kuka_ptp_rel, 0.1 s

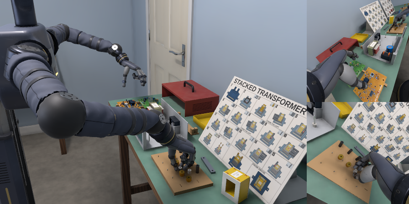R joints 72 72 -99 109 47 -38 48, 513 -332 851, 0 0 -100, 98 18 0, 10, tips 15 33 125, 24 58 126, 6 60 125, -10 40 66, -21 39 60. L joints 95 83 -113 109 123 -33 -23, 468 298 952, -8 -39 -92, -86 49 -13, 91, tips 15 6 124, 24 -100 125, 6 -100 125, -10 -40 66, -22 -39 59. Torso joints 707. Base. Camera 244 -1076 1397, 22 90 -37, 97 -24 -2

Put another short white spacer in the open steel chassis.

R: GRIP(0.0)
R: SET_thumb({thumb_x 0.0, thumb_y 1.0, thumb_z 0.0})
R: SET_index({index_x 0.1, index_y -2.0, index_z -0.8})
R: SET_middle({middle_x 0.0, middle_y -1.4, middle_z 0.1})
